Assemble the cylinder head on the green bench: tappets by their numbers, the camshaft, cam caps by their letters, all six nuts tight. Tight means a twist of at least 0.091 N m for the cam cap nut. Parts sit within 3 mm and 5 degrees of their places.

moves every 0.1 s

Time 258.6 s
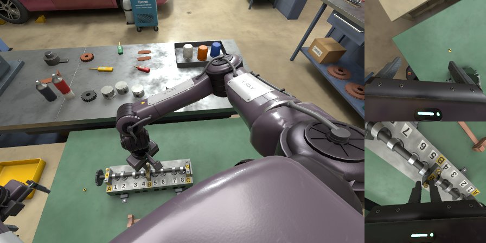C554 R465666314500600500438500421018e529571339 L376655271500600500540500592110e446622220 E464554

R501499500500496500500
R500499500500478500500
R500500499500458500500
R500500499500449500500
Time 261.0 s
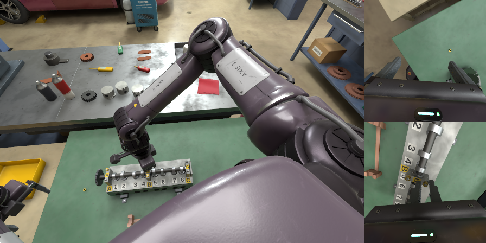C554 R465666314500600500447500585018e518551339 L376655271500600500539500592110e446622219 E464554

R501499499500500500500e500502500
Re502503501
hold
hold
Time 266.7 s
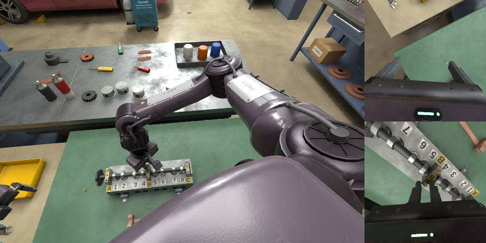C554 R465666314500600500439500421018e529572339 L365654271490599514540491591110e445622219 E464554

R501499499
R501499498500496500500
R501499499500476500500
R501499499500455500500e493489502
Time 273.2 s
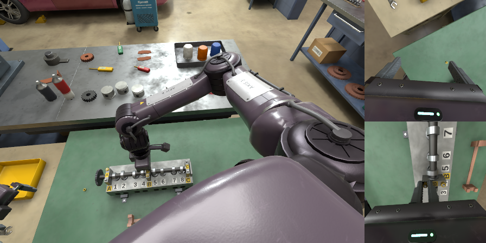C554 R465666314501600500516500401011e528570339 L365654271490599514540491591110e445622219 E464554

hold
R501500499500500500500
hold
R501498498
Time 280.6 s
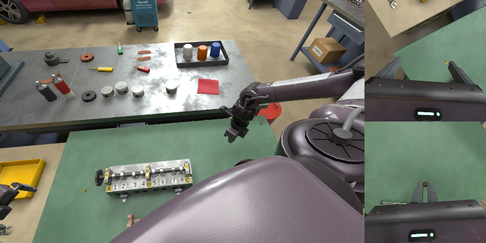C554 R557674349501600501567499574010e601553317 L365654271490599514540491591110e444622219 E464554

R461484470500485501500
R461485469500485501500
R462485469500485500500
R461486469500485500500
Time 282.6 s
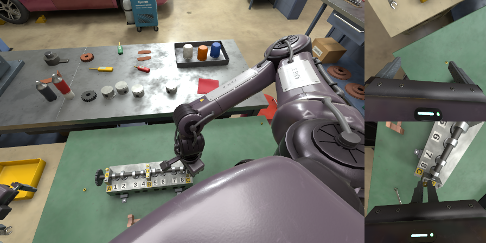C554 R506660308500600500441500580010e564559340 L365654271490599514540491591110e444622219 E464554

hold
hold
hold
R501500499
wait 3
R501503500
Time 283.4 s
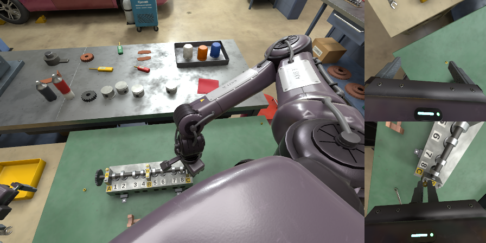C554 R506660308500600500441500581010e565559340 L365654271490599514540491591110e444622219 E464554

R501507500
R501508500
R500507499
R500506499
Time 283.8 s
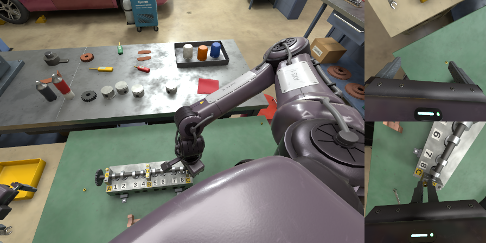C554 R506663309500600500441500581010e564561340 L365654271490599514540491591110e444622219 E464554

R500507499
R500508499
hold
hold
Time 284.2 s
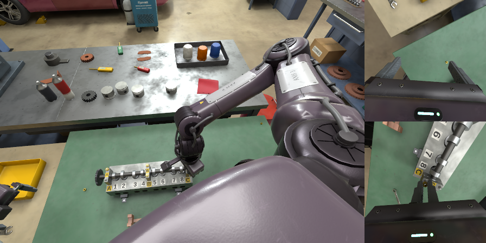C554 R506663309500600500441500581010e564561341 L365654272490599514540491591110e444622219 E464554

hold
R500504499
R500500499
R500496499
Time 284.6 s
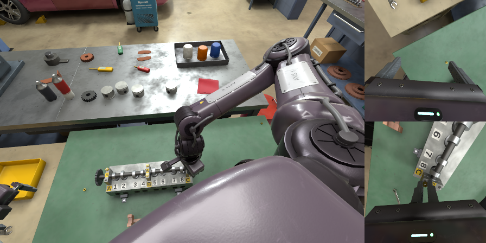C554 R506663309500600500441500581010e564561340 L365654272490599514540491591110e444622219 E464554

R500493498
R501494498
hold
hold
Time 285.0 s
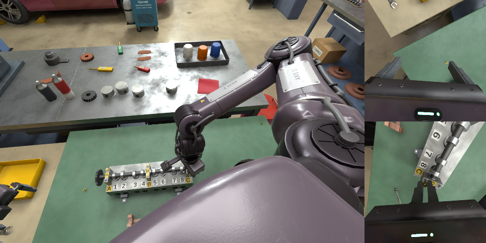C554 R506661308500600500441500581010e565560340 L365654271490599514540491591110e444622219 E464554

hold
R500504499
R499508499500499500500
R499509499
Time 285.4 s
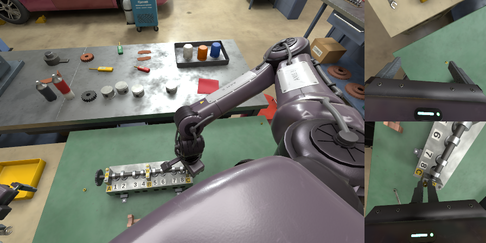C554 R506663308500600500440500580010e564561340 L365654271490599514540491591110e444622219 E464554

R500507499
hold
hold
R500501499500524500500
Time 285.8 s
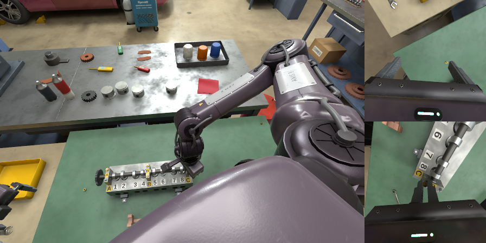C554 R506665308500600500440500580010e564562340 L365654272490599514540491591110e444622219 E464554

R500501499500547500500e500504499
R500501500500554500500
R500501500500555500500
R500501500501555500500
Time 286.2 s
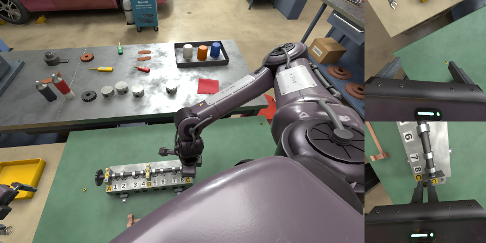C554 R506665308500600500513500599010e565564339 L365654272490599514540491591110e444622219 E464554

R500501500501555500500e501505499
R500501500500555500500
R500501500500555500500
R500501500501555500500
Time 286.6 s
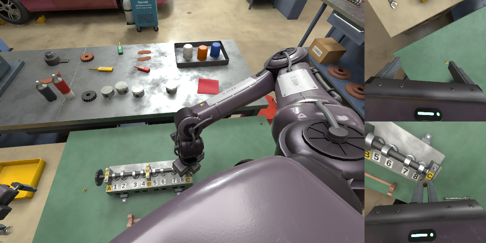C554 R506665308500600500582500557010e567566338 L365654272490599514540491591110e444622219 E464554

R501501500501555500500e501504499
R501501500500556500500
R501501500500555500500
R501501500500555500500
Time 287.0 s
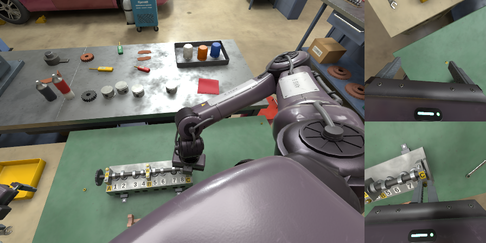C554 R506665308500600500597500477010e568568337 L365654272490599514540491591110e444622219 E464554

R501501500500555500500e499502499
R501501500500555499500
R501501500500555499500
R501501500500555500500
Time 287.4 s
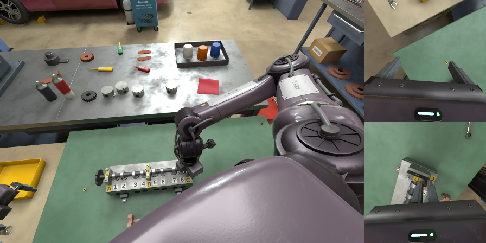C554 R505665308500600500548500412010e569570337 L365654272490599514540491591110e444622219 E464554

R501501500500555500500
R501501500500555500500
R501501500500555500500e500502499
R501501500500555500500
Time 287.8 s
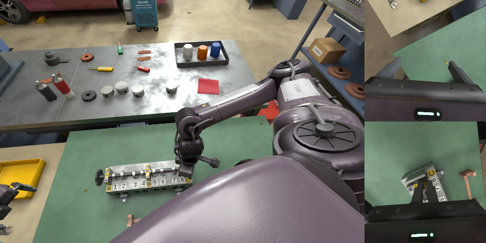C554 R505665308500600500467500406010e570572336 L365654272490599514540491591110e444622219 E464554

R501501500500555500500
R501501500500555500500
R501501499500552500510
R501501499500532500508
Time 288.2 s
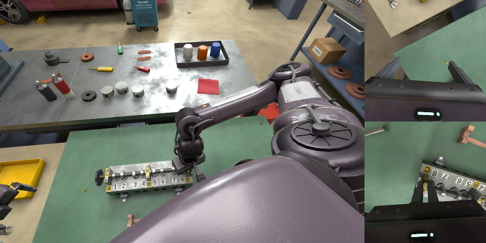C554 R505665308500600500409500459010e571574335 L365654272490599514540491591110e444622219 E464554

R501501499500511500500
hold
R501499499500497500500
R501499499500478500500
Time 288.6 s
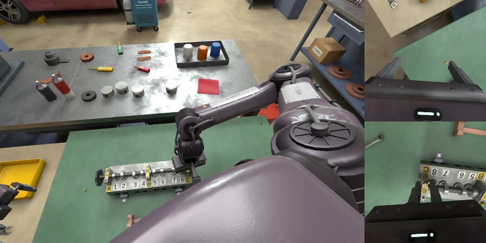C554 R506665308500600500405500468019e571574334 L365654271490599514540491591110e444622219 E464554

R500499499500458500500e496494504
R500499499500449500500
R500499500500448500500
R500500499500448500500
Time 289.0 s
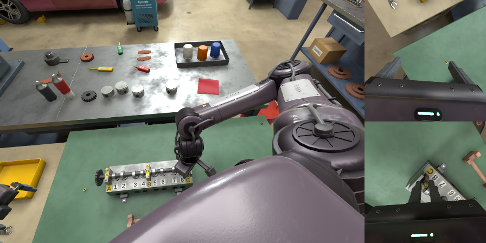C554 R506665308500600500451500413018e570572335 L365654271490599514540491591110e444622219 E464554

R501500499500448500500
R501499499500447500500e495495503
R500499499501448500500
R500499499501448500500
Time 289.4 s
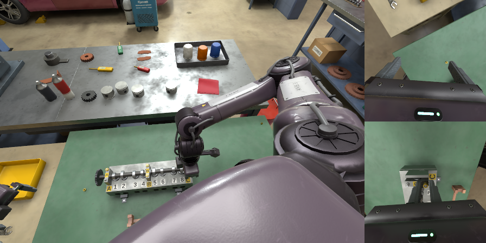C554 R506665308500600500529500404018e569570336 L365654271490599514540491591110e444622219 E464554

R500500499500448500500
R500500499500448500500
R500499499500447500500e495495503
R500499499500447500500
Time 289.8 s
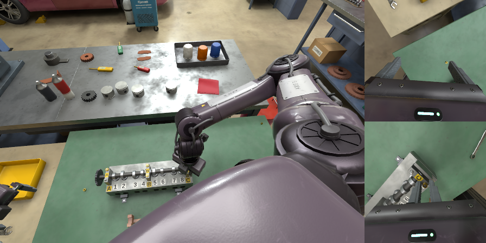C554 R506665308500600500584500446018e568569337 L365654271490599514540491591110e444622219 E464554

R500499499500448500500
R501500499500448500500e496494503
R501500499500448500500
R500499499500448500500
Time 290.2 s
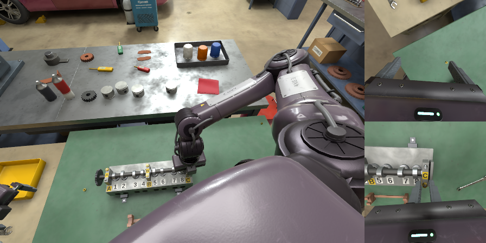C554 R506665308500600500594500533018e567567338 L365654271490599514540491591110e444622219 E464554

R500499499500448500500
R501500499500448500500
R500499499500448500500e496494503
R500499499500448500500
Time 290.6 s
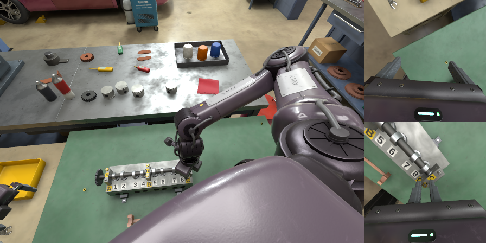C554 R506665308500600500541500591018e565565339 L365654271490599514540491591110e444622219 E464554

R500500499500448500500
R500500499500448500500e496495503
R500499499500448500500
R501499499500448500500
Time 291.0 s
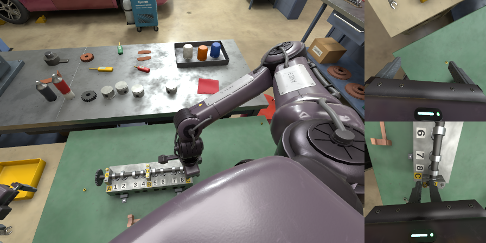C554 R506665308500600500463500593018e564563340 L365654271490599514540491591110e444622219 E464554

R501499499500451500500e496494502
R501499499500470500500
R500500499500490500500
hold
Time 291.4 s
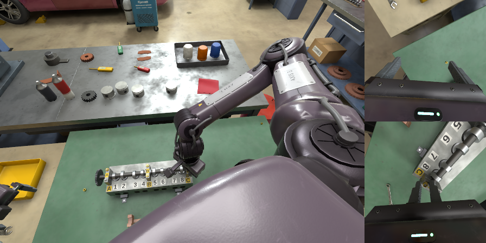C554 R506665308500600500425500566018e563561340 L365654271490599514540491591110e444622219 E464554

R500499499500500500483
hold
hold
hold
hold
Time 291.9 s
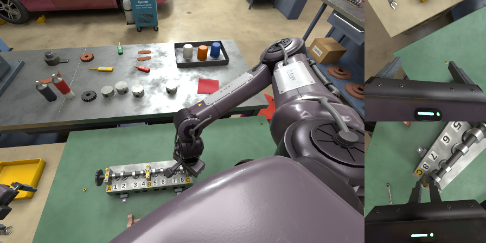C554 R506665308500600500425500566011e563561340 L365654271490599514540491591110e444622219 E464554

hold
hold
hold
R501500499500523500500
R501500499500545500500
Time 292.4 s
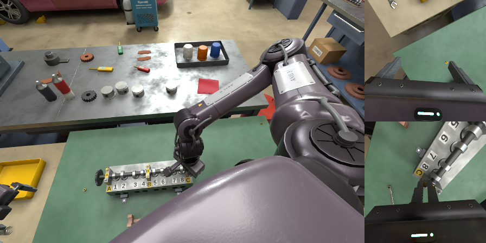C554 R506665308500600500435500576010e563562340 L365654271490599514540491591110e444622219 E464554

R501500500500552500500e503504499
R500500500500552500500
R500500500500552500500
R500500500500552501500
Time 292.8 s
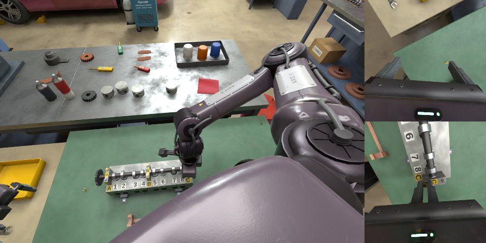C554 R506665308500600500510500600010e565564340 L365654272490599514540491591110e444622219 E464554

R500500500500552500500
R500500500500552500500e501503499
R500500500501552500500
R501500500501552500500
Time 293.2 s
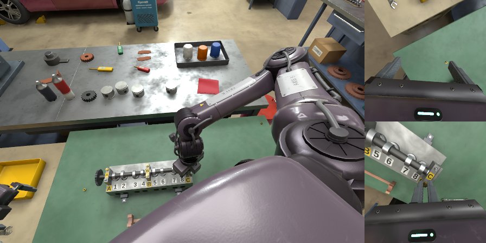C554 R506665308500600500578500562010e566566339 L365654272490599514540491591110e444622219 E464554

R501500500501553500500
R501500500501552500500e501503499
R501500500501552500500
R501500500500552500500
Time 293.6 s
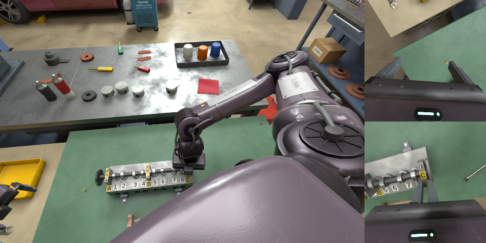C554 R506665308500600500599500486010e568568338 L365654272490599514540491591110e444622219 E464554

R501500500500552500500
R501500500501552500500
R501500500501552500500e499502500
R501500500500552500500
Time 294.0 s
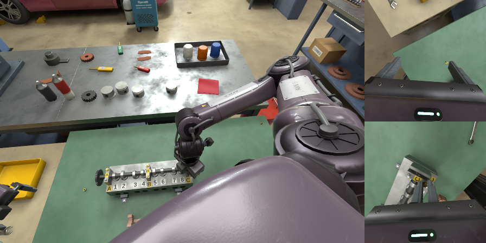C554 R506665308500600500559500419010e569570337 L365654271490599514540491591110e444622219 E464554

R501500500500552500500
R501500500500552500500
R501500500500552500500
R501500500500552500500
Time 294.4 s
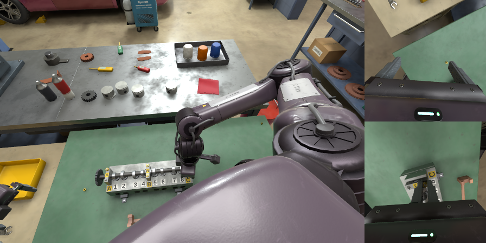C554 R506665308500600500483500401010e570572336 L365654272490599514540491591110e444622219 E464554

R501500500500552500500e499502499
R501500500500553500500
R501500500500552500500
R501500500500548500510
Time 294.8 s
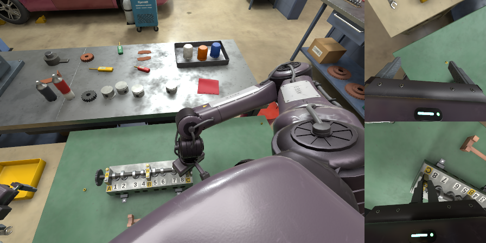C554 R506665308500600500423500436010e571573335 L365654272490599514540491591110e444622219 E464554

R501500500500530500508
R501500499500510500500
hold
R500500499500496500500
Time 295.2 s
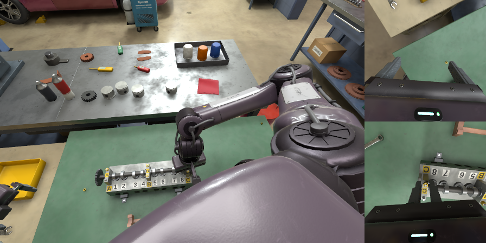C554 R506666308500600500405500468018e571574334 L365654271490599514540491591110e444622219 E464554

R500500499500478500500
R500499498500458500500e496495504
R501499498500449500500
R500499499500448500500
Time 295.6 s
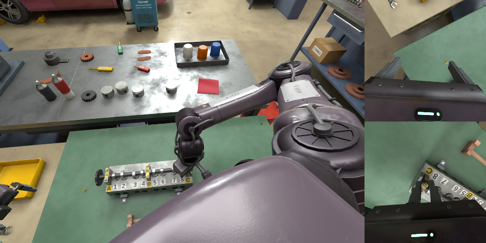C554 R506665308500600500428500431018e570573335 L365654271490599514540491591110e444622219 E464554

R500500500500448500500
R500500499500448500500e496495503
R500499499500448500500
R500499499500448500500
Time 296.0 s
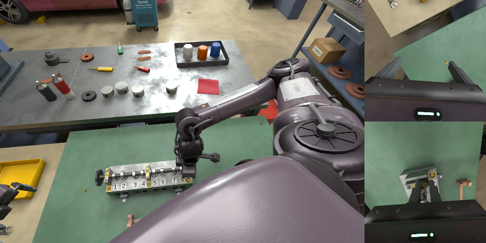C554 R506666308500600500510500400018e569571336 L365654271490599514540491591110e444622219 E464554

R500500499500448500500
R500499499501447500500
R501499499500447500500e496494504
R501499499500448500500
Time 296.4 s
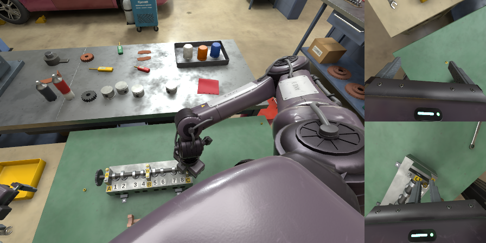C554 R506666308500600500579500438018e568569337 L365654271490599514540491591110e444622219 E464554

R500499499500448500500
R500500499500448500500
R500500499500448500500e496495503
R500499499500448500500
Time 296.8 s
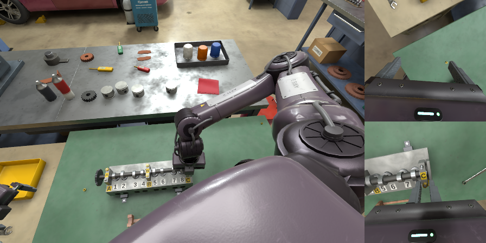C554 R506666308500600500599500514018e567568338 L365654271490599514540491591110e444622219 E464554

R500499499500448500500
R501500499500448500500
R500499499500448501500e497492503
R501499499500448500500
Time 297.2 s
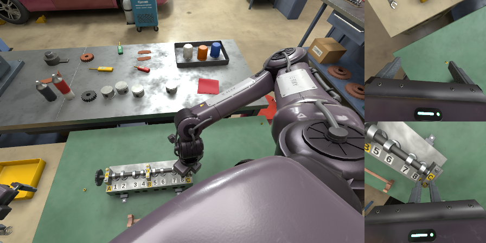C554 R506666308500600500559500581018e566565339 L365654271490599514540491591110e444622219 E464554

R501499500500448500500
R500500499500447500500
R500500499500447500500
R500499499500448500500
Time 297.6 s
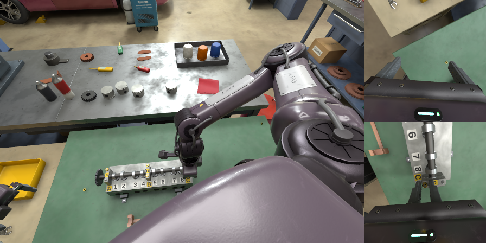C554 R506666308500600500492500600018e564563340 L365654271490599514540491591110e444622219 E464554

R500499499500448500500e494491504
R500500499500452500500
R500499499500471500500
R501499499500490500500
